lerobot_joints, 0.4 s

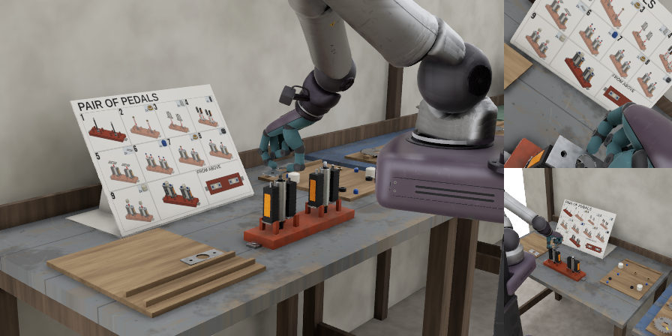R joints -52 57 -76 143 125 48 -93, 390 -79 939, 0 0 -100, 94 -33 0, 18, tips 17 21 107, 18 63 109, 6 45 63, -10 42 57, -22 41 52. Torso joints 737. Base. Camera -82 1117 1261, 40 -89 -24, -91 -41 1
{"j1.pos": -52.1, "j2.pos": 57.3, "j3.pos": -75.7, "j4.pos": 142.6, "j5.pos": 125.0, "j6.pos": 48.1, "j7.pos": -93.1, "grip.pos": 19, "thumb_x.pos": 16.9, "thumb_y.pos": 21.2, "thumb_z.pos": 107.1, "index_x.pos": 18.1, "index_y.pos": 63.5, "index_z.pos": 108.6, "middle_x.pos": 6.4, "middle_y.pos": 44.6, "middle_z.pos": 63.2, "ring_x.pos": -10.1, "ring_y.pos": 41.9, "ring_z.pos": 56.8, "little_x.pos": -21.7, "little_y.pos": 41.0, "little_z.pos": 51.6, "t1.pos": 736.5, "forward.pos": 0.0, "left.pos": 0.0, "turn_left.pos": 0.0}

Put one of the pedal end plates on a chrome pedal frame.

{"j1.pos": -48.5, "j2.pos": 58.0, "j3.pos": -73.9, "j4.pos": 142.6, "j5.pos": 127.0, "j6.pos": 52.6, "j7.pos": -95.7, "grip.pos": 2, "thumb_x.pos": 16.7, "thumb_y.pos": 23.7, "thumb_z.pos": 105.8, "index_x.pos": 19.0, "index_y.pos": 57.6, "index_z.pos": 105.7, "middle_x.pos": 6.5, "middle_y.pos": 44.6, "middle_z.pos": 63.1, "ring_x.pos": -10.2, "ring_y.pos": 42.1, "ring_z.pos": 56.5, "little_x.pos": -21.2, "little_y.pos": 40.6, "little_z.pos": 51.9, "t1.pos": 736.5, "forward.pos": 0.0, "left.pos": -0.1, "turn_left.pos": 0.0}
